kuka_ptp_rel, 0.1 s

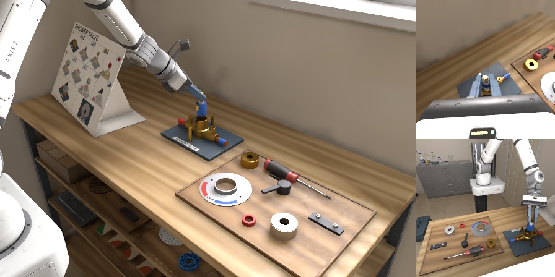R joints -17 37 103 -84 30 -62, 714 87 153, 63 -33 -70, -46 -89 -1, 17. Torso joints 526. Base. Camera -15 -664 639, 61 60 -52, 70 -72 -1

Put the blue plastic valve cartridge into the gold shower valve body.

PTP_REL {A1 -0.01, A2 0.26, A3 0.05, A4 -0.53, A5 -0.01, A6 0.62}
GRIP(0.0)
